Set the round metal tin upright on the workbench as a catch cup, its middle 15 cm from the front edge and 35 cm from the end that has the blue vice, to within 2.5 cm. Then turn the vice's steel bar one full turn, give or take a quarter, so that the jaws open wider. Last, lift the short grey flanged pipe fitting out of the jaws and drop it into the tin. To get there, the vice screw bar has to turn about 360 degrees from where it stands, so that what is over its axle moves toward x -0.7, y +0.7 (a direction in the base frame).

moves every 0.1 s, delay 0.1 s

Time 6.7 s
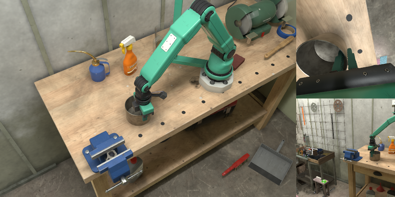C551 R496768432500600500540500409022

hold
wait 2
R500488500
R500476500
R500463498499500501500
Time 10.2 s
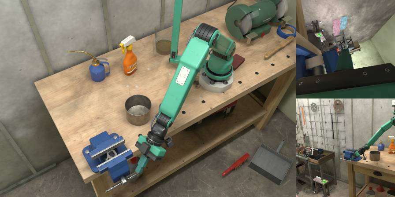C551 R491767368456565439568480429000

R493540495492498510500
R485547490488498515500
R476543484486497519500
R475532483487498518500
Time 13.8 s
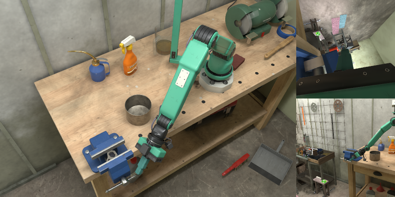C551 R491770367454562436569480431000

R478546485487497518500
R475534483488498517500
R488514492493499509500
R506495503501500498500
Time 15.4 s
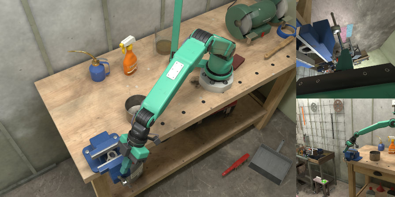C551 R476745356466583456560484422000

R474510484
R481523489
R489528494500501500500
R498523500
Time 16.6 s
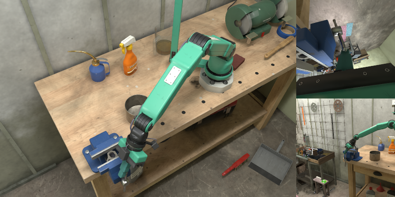C551 R478752358463579452562483423000

R537531523491497508500
R534539521490496509500
R525540515491497508500
R516538510494497506500
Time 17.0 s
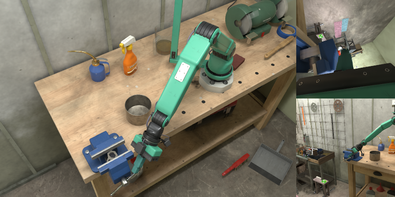C551 R489761365457569441567480428000

R508526505497499503500
R504514502499499501500
hold
hold
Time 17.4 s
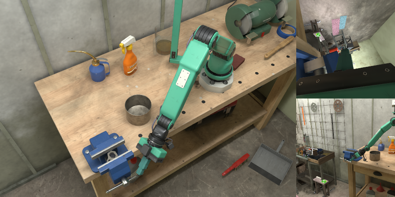C551 R492769367455564438569480430000

hold
R500501500500500500500
hold
R500500500
hold
R501495500500502497500
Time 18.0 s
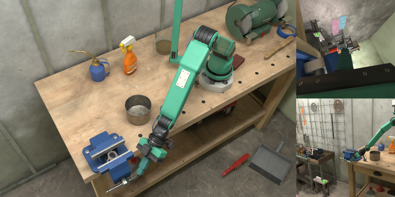C551 R492769367455564438569480430000

R503485501499507490500
R504469502498515481500
R507453504498524472500
R506446507498531466500
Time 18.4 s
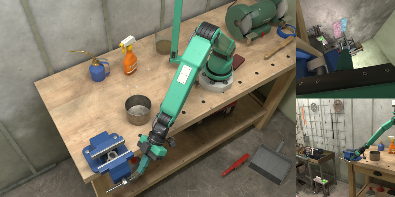C551 R493763367458569441558471424000

R501446509499536464500
R493455512501540465500
R483465514502542467500
R475476516503544470540
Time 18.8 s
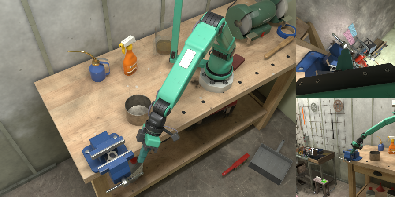C551 R492745371469585458500456410000

R468485517503546473540
R461494518503547475540
R454503519503547478540
R452509519502544482530
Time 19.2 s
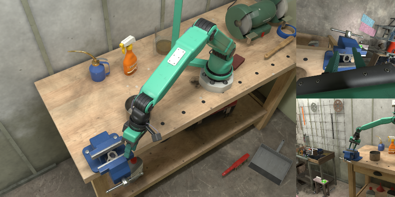C551 R482741376477594473449465421047

R457512516501536487500
R468511512500526492500
R481507507500514496500
hold
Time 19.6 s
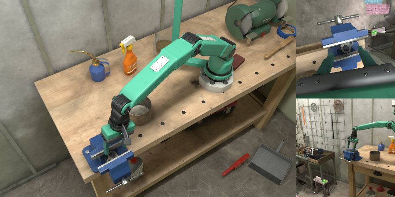C551 R469745381483597483418476448066

R497501501
hold
hold
R498510498
R496521496
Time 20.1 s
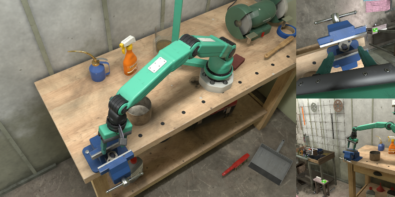C551 R468745381483597483417477450066

R494532494
R493535494
R494531494
R495524496
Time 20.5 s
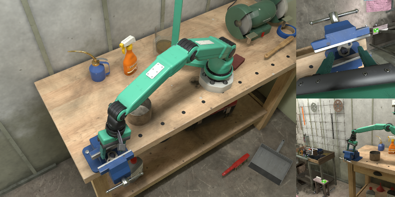C551 R466754380483597483417477450066

R497514497
R499508499
hold
R500501500
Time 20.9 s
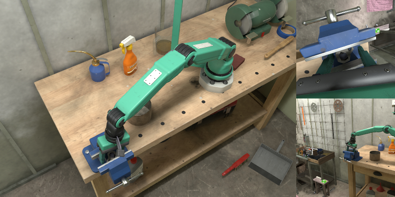C551 R465760378483597483417477450066

hold
R500500500500500500460
R500500500500500500460
R500500500500500500460
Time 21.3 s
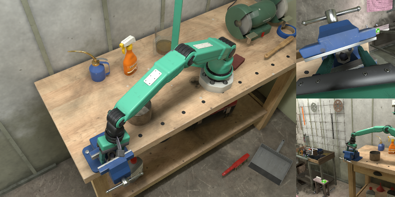C551 R465760378483597483417477450064

R500500500500500500460
R500502500500500500490
R500502500500500500490
R500502500500500500490
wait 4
R500502500499506499500
R500502501498511498500
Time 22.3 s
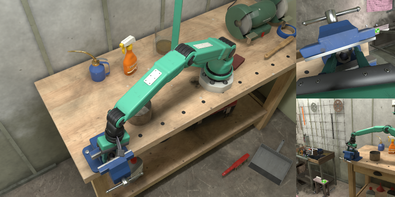C551 R465760378483597483417477450047

R500502501498515497500
R500501501498515497500
R500497500498511498500
R500490500
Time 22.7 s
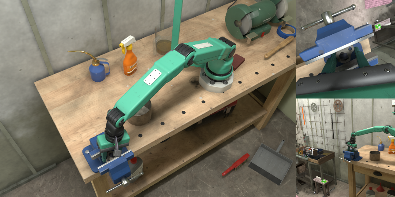C551 R465760379483597483410478462047

R501478500
R500465500
R500453500
R501447502
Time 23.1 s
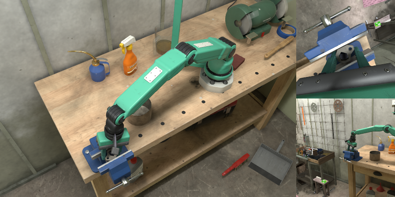C551 R465752379483597483408478467047

R504452509500501499500
R507464518501502499500
R511480531501503499500
R515492540501503499500
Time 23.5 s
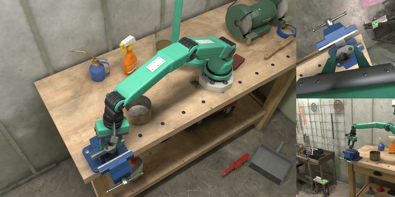C551 R466738382483597484408479468047

R518499549502504498500
R521503558502505498500
R524504565502506498500
R527504572502507497500
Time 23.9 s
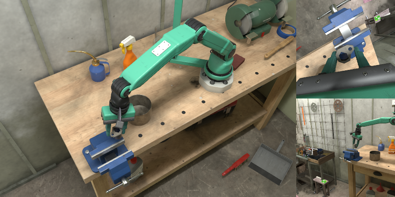C551 R471737396484598486406480471047

R529505576503508497500
R529505579503509496500
R530507579503510497500
R527511573502510497500
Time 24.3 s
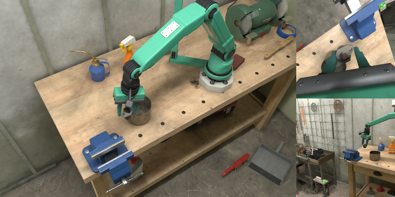C551 R480739420485598489404483479047

R524516564502510497500
R517522547
R510523530501505498500
R505518515
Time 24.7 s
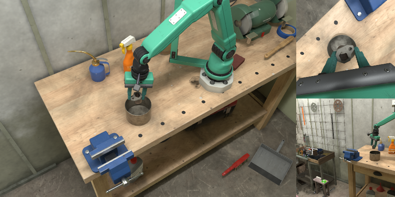C551 R489743442487599492401486490047

hold
hold
hold
hold
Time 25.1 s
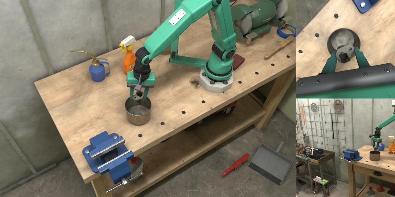C551 R490748445488599493401487492047

R499509499
R499519499
R500533499
R500542500
R500547500
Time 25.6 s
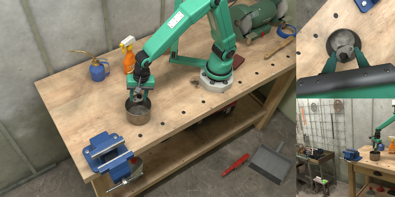C551 R490753445488599493401488492047

R499548500
R499542499
R499533499
R500520499
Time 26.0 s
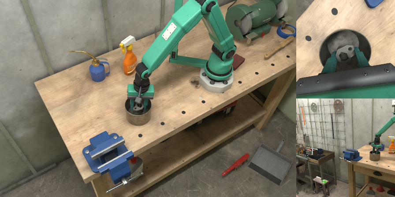C551 R490768445488599493401488492047

R500509500
hold
hold
R500500500500500500511
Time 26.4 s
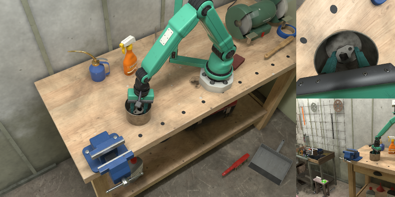C551 R490773445488599493401487492047

hold
hold
hold
R500498500
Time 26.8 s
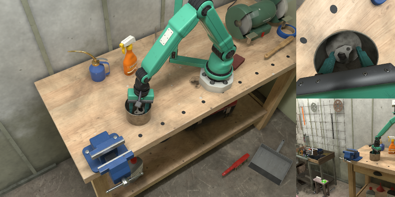C551 R490773445488599493401487492058

R500489500
R500476500
R500457500
R500442500
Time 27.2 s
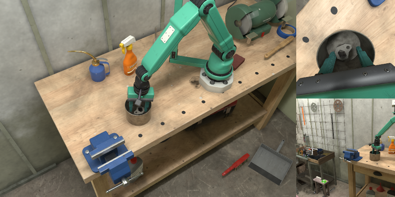C551 R490769445488599493401487492058

R500433500
R500432500
R500442500
R500455500
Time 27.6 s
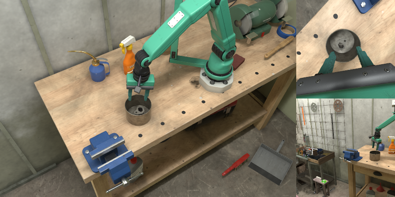C551 R490745445488599493401487492058

R500474500
R500487500
hold
hold
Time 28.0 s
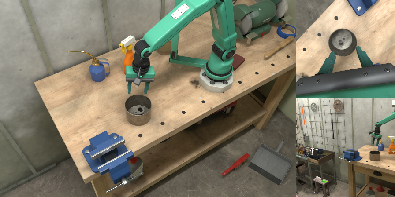C551 R490739445488599493401487492058

hold
hold
hold
hold
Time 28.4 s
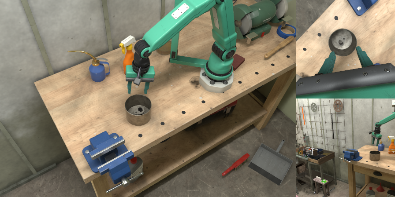C551 R490738445488599493401487492058

hold
hold
hold
hold
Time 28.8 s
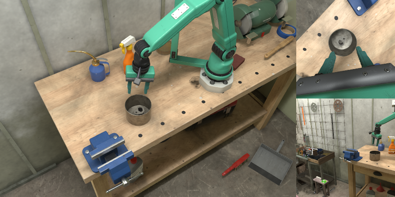C551 R490738445488599493401487492058

done
